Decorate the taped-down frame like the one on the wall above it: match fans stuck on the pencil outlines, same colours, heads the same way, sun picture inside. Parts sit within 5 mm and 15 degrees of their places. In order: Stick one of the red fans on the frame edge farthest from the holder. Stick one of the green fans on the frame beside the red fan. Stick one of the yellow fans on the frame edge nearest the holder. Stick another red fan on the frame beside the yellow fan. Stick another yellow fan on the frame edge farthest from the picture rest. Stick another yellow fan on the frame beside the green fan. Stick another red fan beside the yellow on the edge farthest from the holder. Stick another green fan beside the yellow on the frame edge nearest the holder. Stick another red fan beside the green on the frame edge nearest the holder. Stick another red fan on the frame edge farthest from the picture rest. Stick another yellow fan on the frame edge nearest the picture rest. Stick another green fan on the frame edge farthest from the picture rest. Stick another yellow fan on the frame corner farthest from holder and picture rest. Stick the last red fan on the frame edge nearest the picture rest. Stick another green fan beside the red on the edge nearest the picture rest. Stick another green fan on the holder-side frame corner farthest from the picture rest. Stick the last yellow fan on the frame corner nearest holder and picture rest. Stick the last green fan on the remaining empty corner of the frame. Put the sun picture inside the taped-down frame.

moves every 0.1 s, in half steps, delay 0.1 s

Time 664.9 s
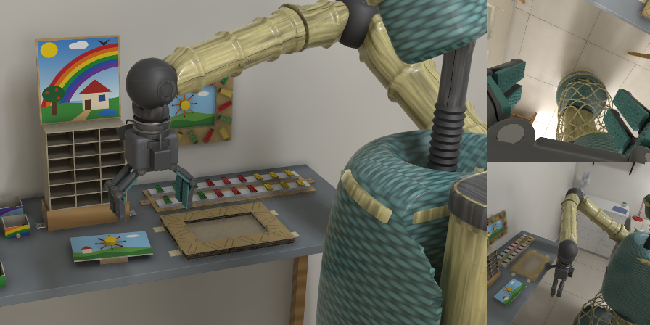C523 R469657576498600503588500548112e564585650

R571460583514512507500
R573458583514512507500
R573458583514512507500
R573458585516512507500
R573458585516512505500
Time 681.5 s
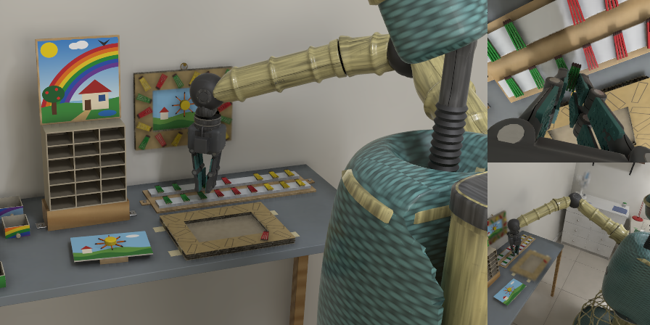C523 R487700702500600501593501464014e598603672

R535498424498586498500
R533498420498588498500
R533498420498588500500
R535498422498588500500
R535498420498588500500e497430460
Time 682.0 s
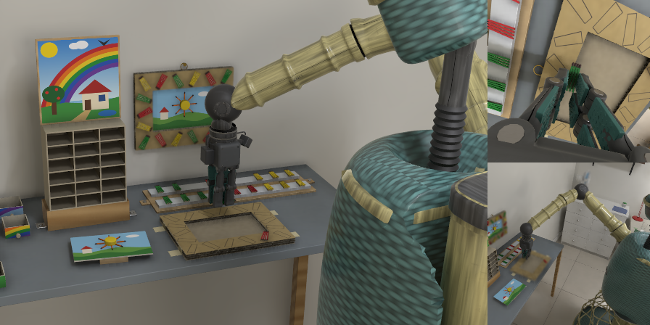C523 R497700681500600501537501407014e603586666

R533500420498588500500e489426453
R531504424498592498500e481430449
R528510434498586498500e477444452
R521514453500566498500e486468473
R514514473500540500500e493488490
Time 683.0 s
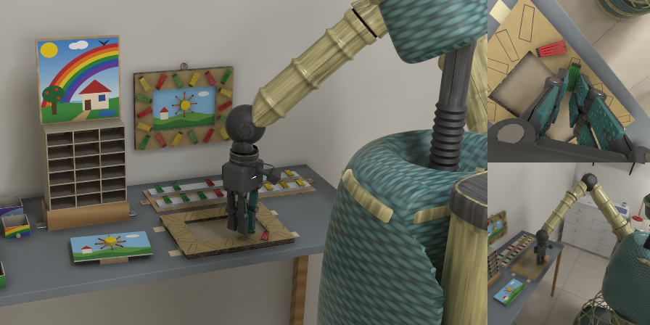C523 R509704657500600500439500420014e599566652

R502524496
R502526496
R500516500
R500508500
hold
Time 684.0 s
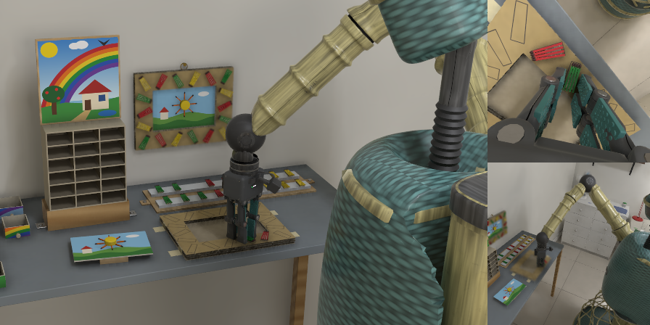C523 R509709657500600500440500420023e596568653

R500486500
R500462500
R503456510500492500508
R510472527500476500500
R519488553500456500500e548526529
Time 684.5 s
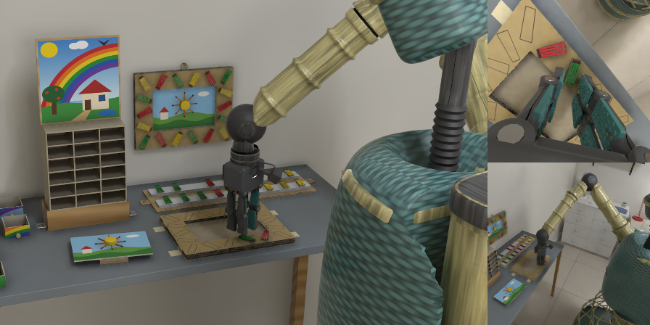C523 R509702657500600500441500419028e600566652

R529494582500434500500e565546544
R536496597500420500500e577560551
R538500601500418502500e575562547
R538502601500418500500e571570545
R538500601502418500500e567574542
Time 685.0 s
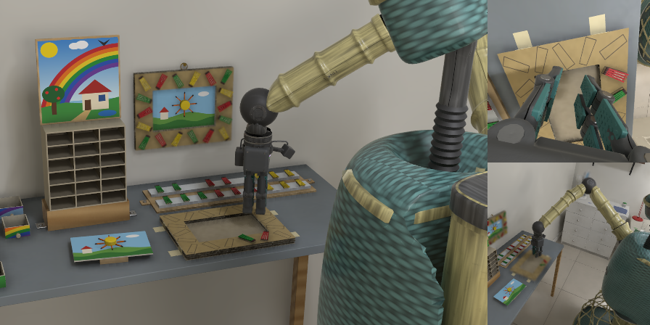C523 R516700677500600500492500400030e618579663

R536502599502418500500
R536500599502418500500
R534500594500420500500
R534500594500422500500
R534502594502422502500
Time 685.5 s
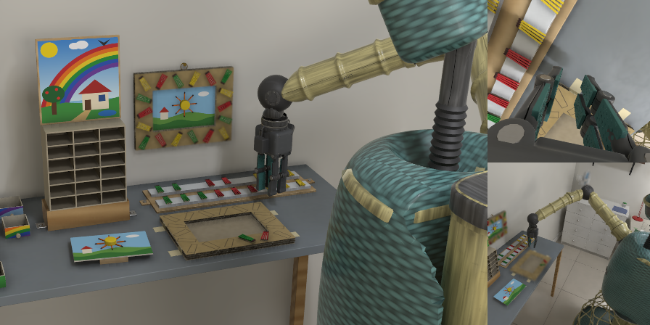C523 R527700707500600499570499428030e633597672

R532500596502422502500
R534500596502422500500e521568519
R532502592502420500500e523590524
R534510590502420500500e513572517
R529512580502424502500e499544510
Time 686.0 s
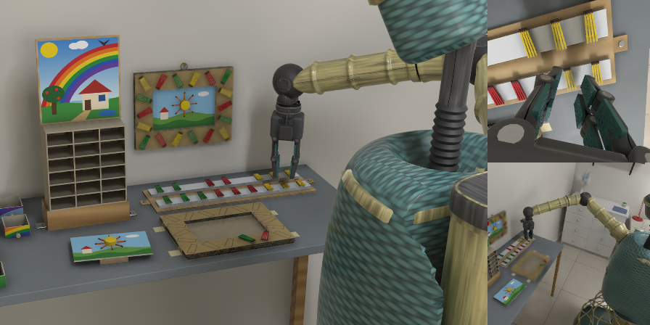C523 R535700731500600499599500487030e639614677

R517510553502444500500
R508510531502466500500
R501506514502484500500
hold
hold
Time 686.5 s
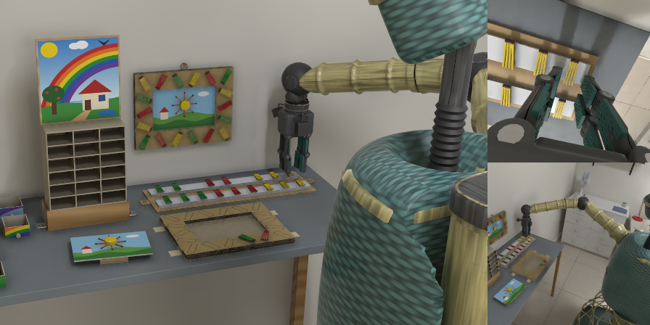C523 R541703747500600499592500538030e638622679

hold
hold
R498512498
R498522498
R498522498
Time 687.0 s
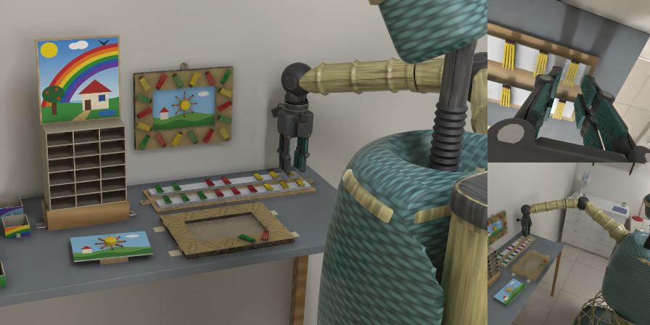C523 R541704747500600500592500538030e638622679

R500514500
R500506500
hold
R498500498500500500479
hold
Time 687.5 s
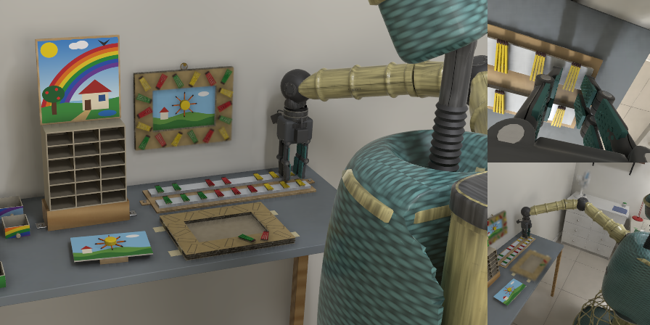C523 R541708747500600500592500538030e637624680

hold
hold
hold
hold
R500478500
R498462498500502500500
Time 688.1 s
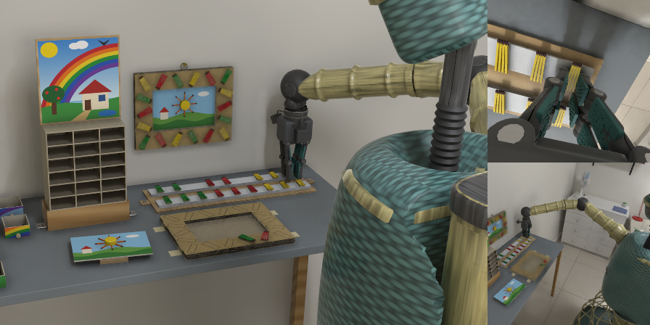C523 R541708747500600500592500538014e637624680

R493466490500516500500
R485482481500536500500
R474490470500562498500e486466493
R467492460500580498500
R461492453500586500500
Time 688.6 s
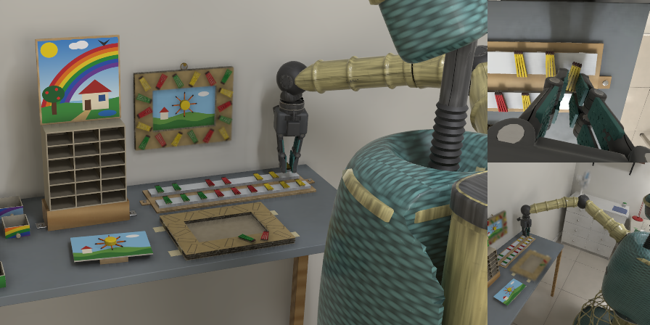C523 R537701742500600500600500503014e636618679

R463496453500590500500
R463500453500592500500
R463500453498590500500
R461498453498590500500
R461498453500590500500
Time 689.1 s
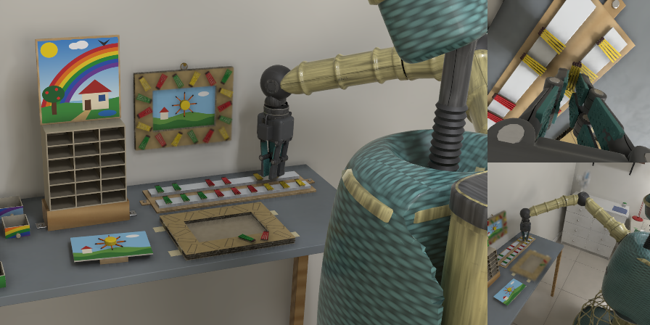C523 R528701731500600500574500433014e631610677

R461498451500592500500
R461498451500592500500
R463498453500592500500
R461500453498592500500e459462485
R461498451498594500500
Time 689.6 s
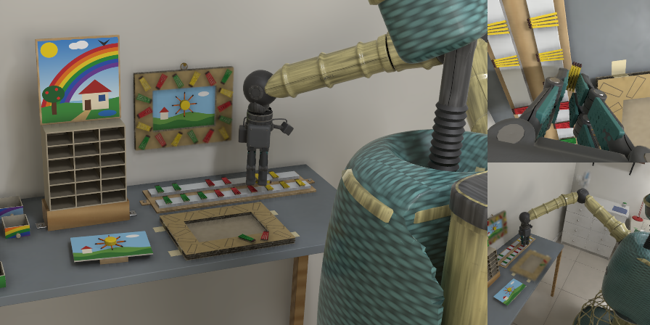C523 R516701716500600500487500401014e622602675

R459498449500594498500
R459498451500596500500
R461498451500596500500
R461498451500594500500
R463502453500594500500
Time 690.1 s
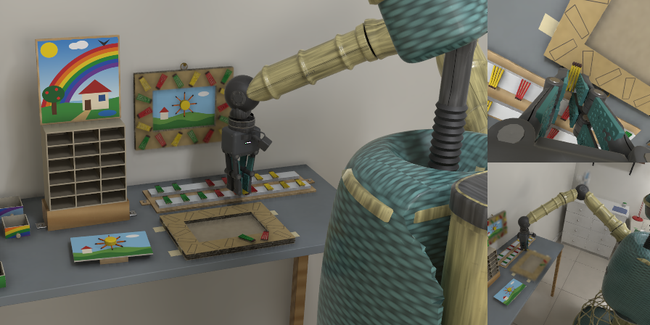C523 R506701704500600500419500441014e609591669

R465508458498592500500e442462468
R474514468498572500500e452474475
R483514481500546500500
R493510491500524500500
R498504498
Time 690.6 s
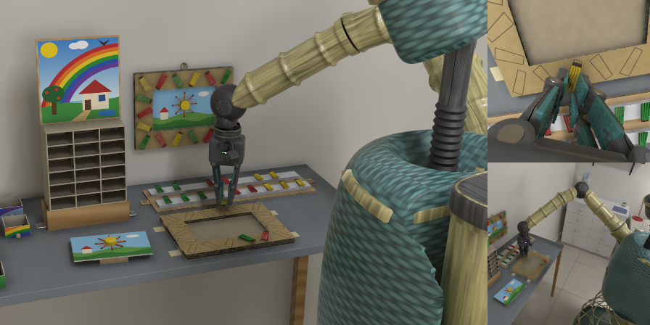C523 R498704694500600500401500511014e596583662

R500500500500502500500
hold
hold
R498508500
R498520500
R498524500
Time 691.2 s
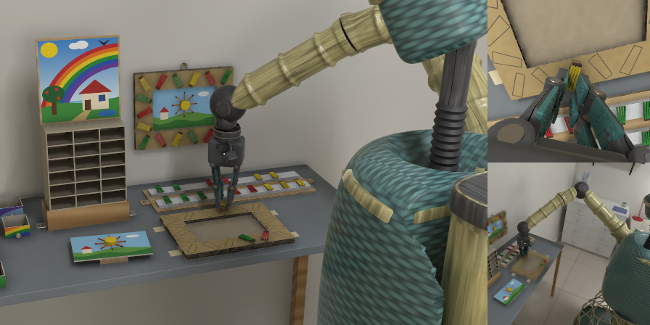C523 R498705694500600500401500513014e595583662

R498518500
R500508500
R500504500
hold
hold
R500500500
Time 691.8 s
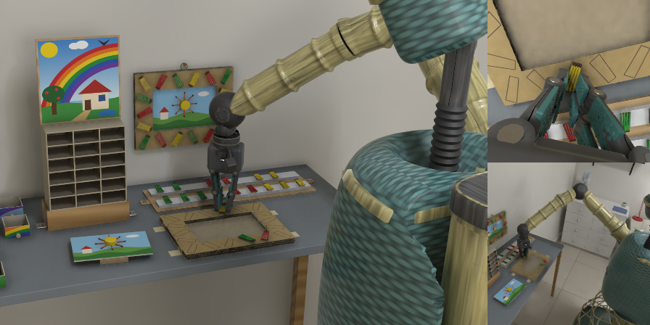C523 R498708694500600499401500513014e594585663

hold
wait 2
R500500500500500500510
R500502500500500500508
hold
hold
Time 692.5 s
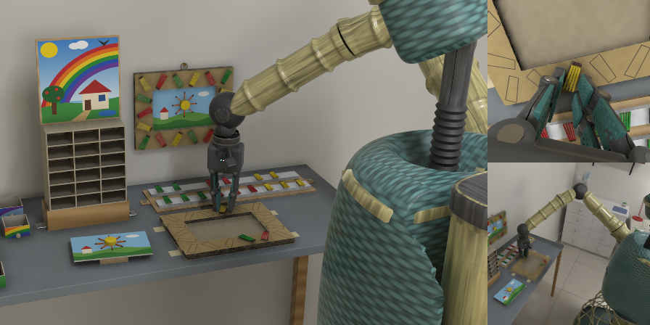C523 R498708694500600500401500513022e594585663

R500498498
R500476498
R504456506500494500508
R519466545500468500500
R533490584500440500500
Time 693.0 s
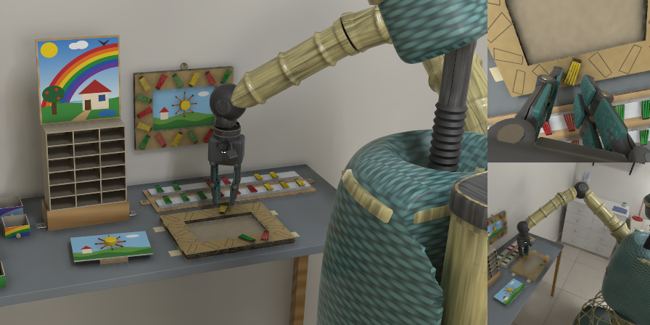C523 R499702696500600500400500507030e596583662

R536508595500432500500
R531510578500442500500
R517504541500466500500
hold
R500500500502498500500
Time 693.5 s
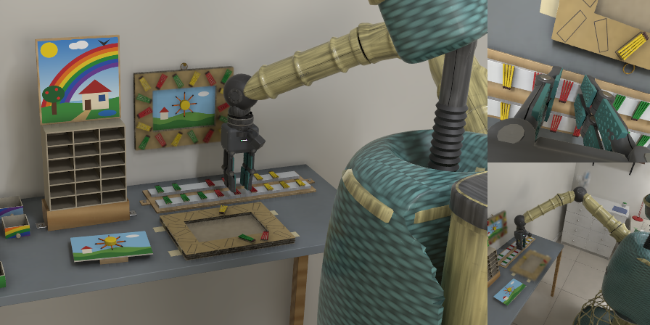C523 R506703714500600499408500462030e605595670

hold
R500502498
R500512496
R500522494
R500522496
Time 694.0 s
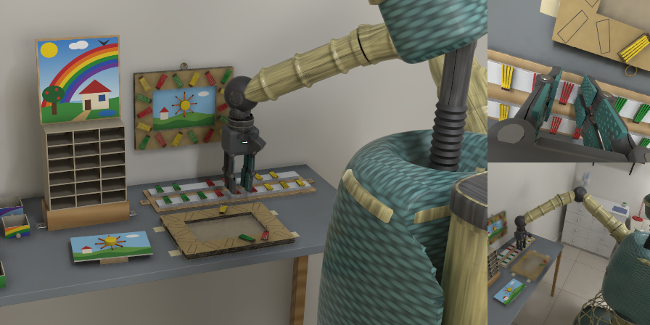C523 R506705714500600500408500462030e605595670

R500516498
hold
hold
R500500500500500500479
R500500500
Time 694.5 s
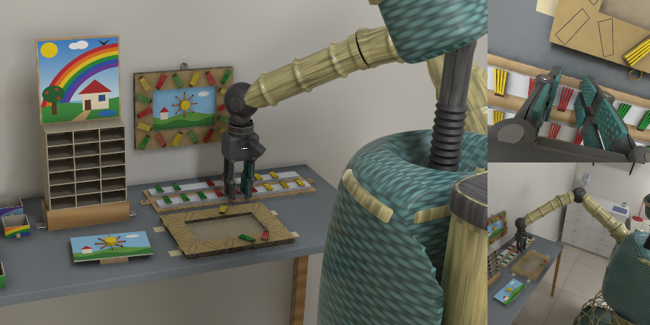C523 R506708714500600500408500462030e605596671

hold
hold
hold
hold
R500478500
R501460490500494500500
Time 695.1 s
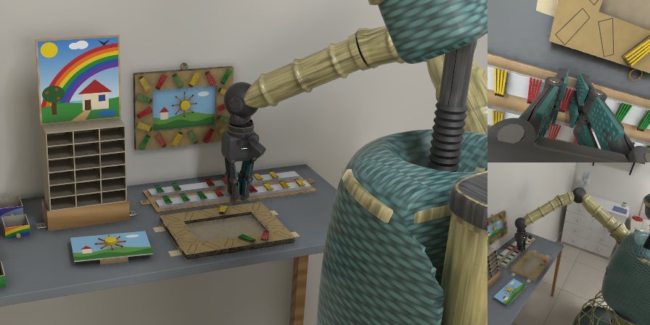C523 R506708714500600500408500462014e605596671

R509470447500468500500e527468490
R520494405500440500500e541470491
R523504397500432500500
R520510415498440500500
R509518450498464500500
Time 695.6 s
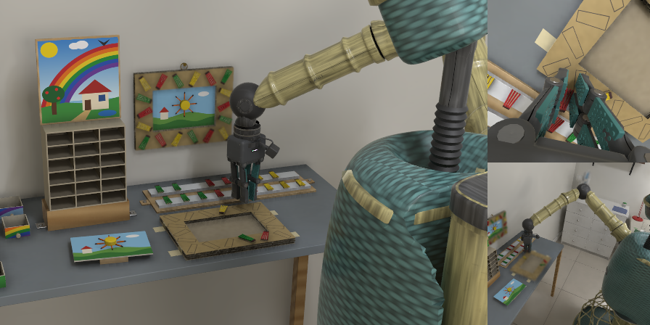C523 R510703695500600501432501427014e613589669

R503522482
R500522498
R500520500
R500510500
hold
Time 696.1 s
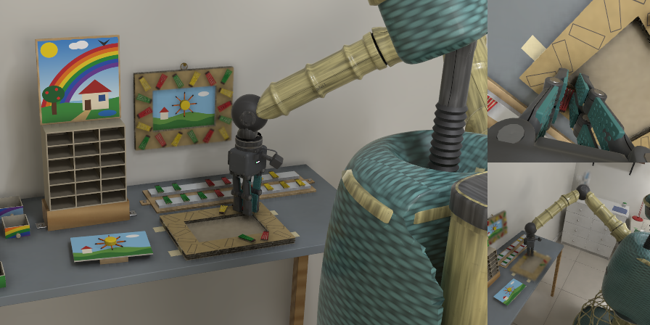C523 R511708691500600500439500420014e614591670

R500504500
hold
R500500500
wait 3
R500500500500500500510
R500500500500500500508
R500502500
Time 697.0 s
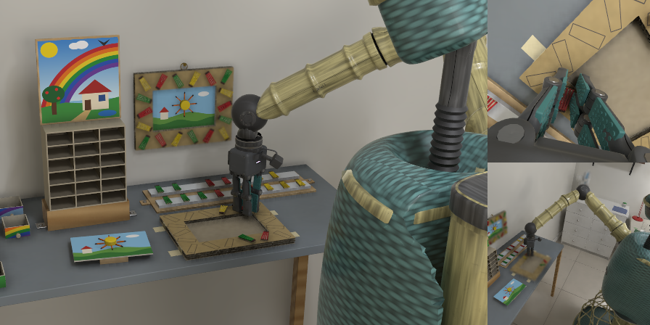C523 R511708691500600500439500420022e614592670

hold
R500500500
R500482500
R500460500500500500508
R509460511500506500500
R522478528500512500500
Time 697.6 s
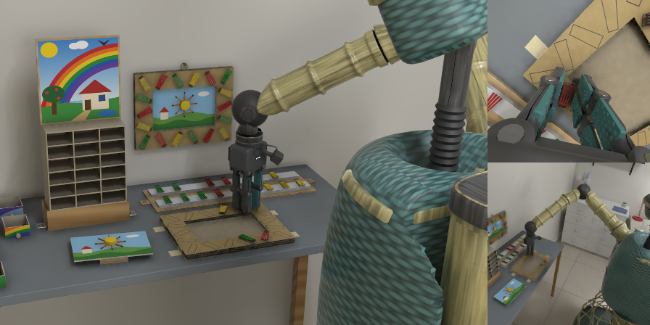C523 R511704691500600500439500420027e615590669

R541490555500522500500
R559492580500532500500
R568494591500536500500
R570500593500538500500
R565506586500538500500
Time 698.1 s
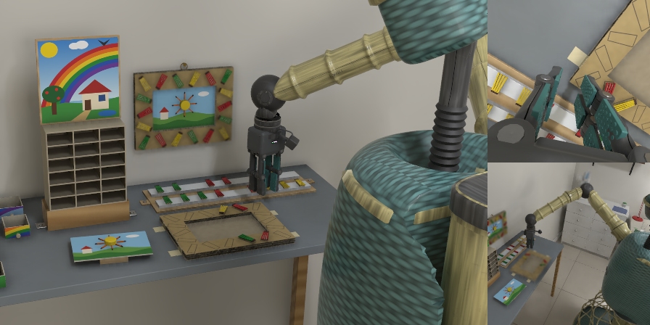C523 R524700708500600500423500437030e625590670

R555510576500534498500
R541512555500526498500
R524512532502516500500
R511508513502508500500
R504502504
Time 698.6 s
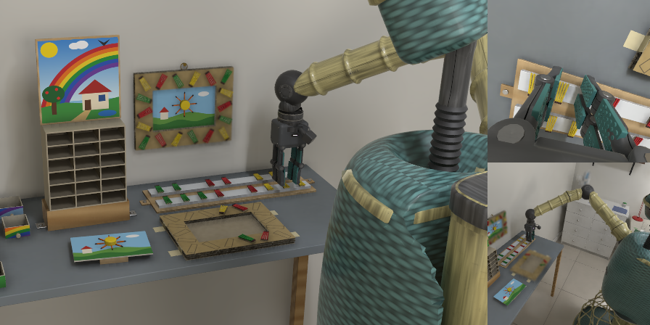C523 R537703726499600500408499461030e631594671

R498500500
hold
hold
hold
R500512500
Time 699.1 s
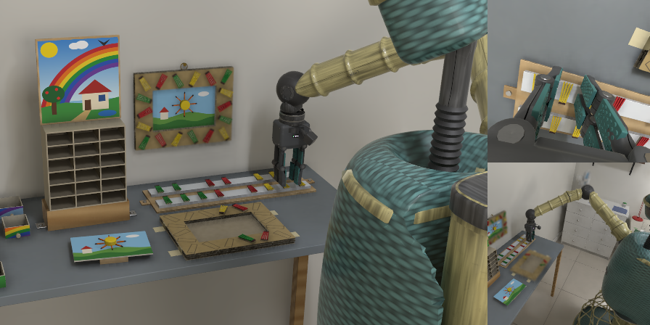C523 R537703727500600500408500462030e631594671

R500522500
R498522500
R498512500
R500504498
hold
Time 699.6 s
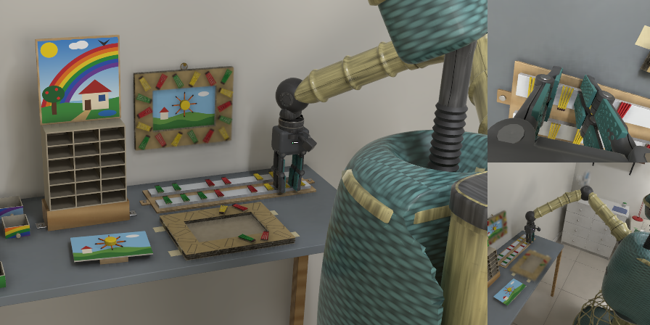C523 R537708727500600500408500461030e630596672

hold
R500500500500500500479
hold
hold
hold
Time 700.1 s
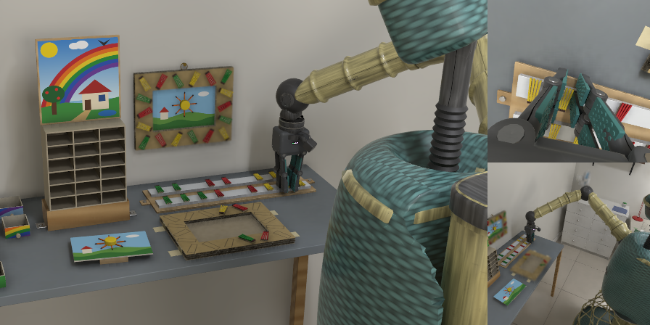C523 R537708727500600500408500461016e631596672

hold
hold
R498478498
R498458496500498498500
R495462482500486498500
R488480463500470500500
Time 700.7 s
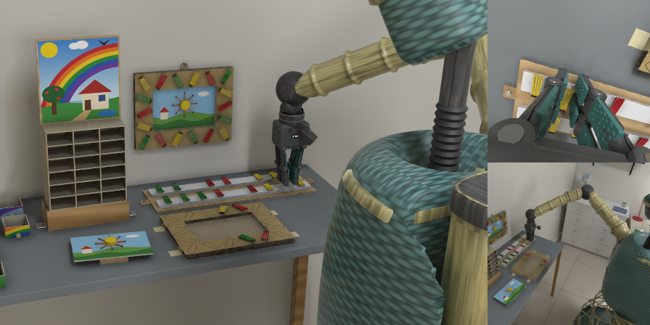C523 R537702726500600500408500460014e631594671

R480492435500446500500e509486493
R472492412500428500500
R466494400500420500500
R469500398498418500500
R472508408498422500500
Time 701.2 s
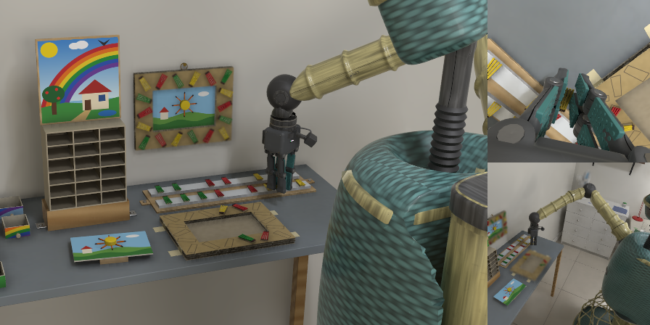C523 R530700705500600501447501415014e633591669

R477512422498428500500
R482514445498448500500
R488518465498468502500
R495520484498484502500
R500522496
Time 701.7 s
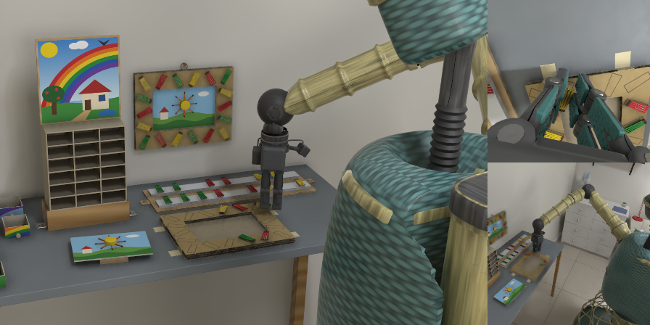C523 R526704689500600500495500400014e632593670

R500522500
R500518500
R500510500
hold
hold
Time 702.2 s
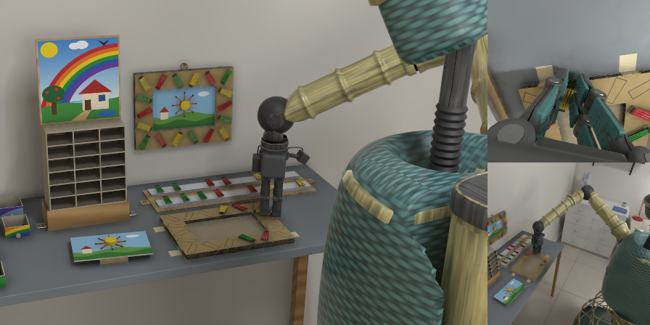C523 R526708688499600500496500400014e632595672

R500500500
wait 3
R500500500500500500510
R500502500500500500508
hold
hold
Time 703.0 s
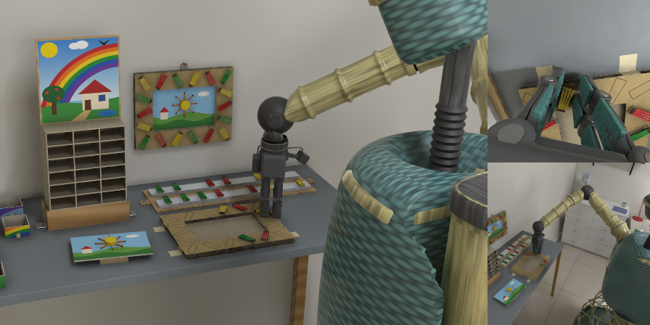C523 R526708688500600500496500400024e632595672

R500492500
R500470500
R500456506500494500508
R501466518500478500500
R502484538500460500500
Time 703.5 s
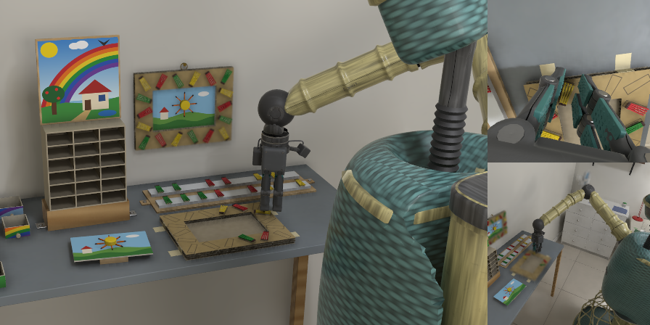C523 R526703689500600500498500400024e633593671

R506494561500438500500
R507496577500422500500
R507496581502416500500
R507500583502414500500
R509502581500416500500
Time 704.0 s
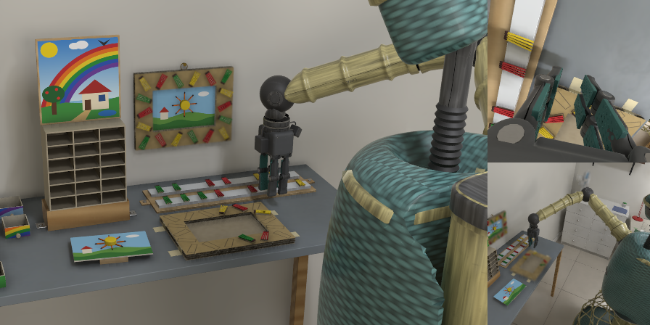C523 R527700706500600500555500416030e636601674

R507500581500418502500
R507500579502418502500
R507502577502418500500
R505502576502418500500
R505506572502418502500
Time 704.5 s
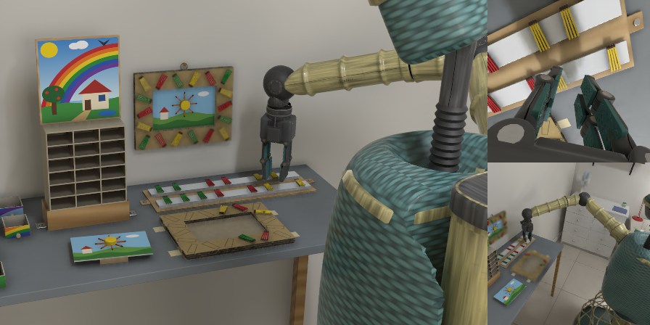C523 R529700728500600499598500480030e634612677

R506510561502426502500
R503514542502446500500
R500512524502468500500
R499506508502486500500
hold
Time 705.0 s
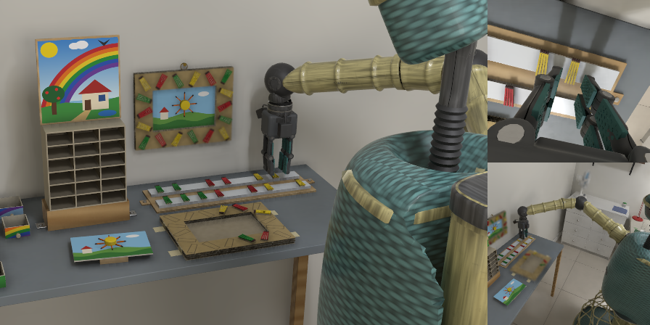C523 R530703743500600499593500537030e630620680

R498496498502500500500
R498498500
R500504500
R500516500
R500522498
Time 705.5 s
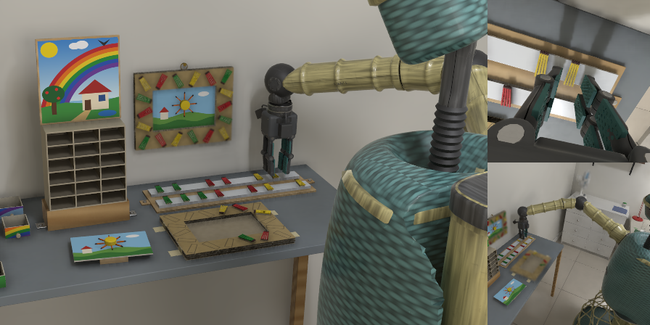C523 R530704743500600500592500538030e630620680

R498518498
R500512498
hold
hold
R500498500500500500479
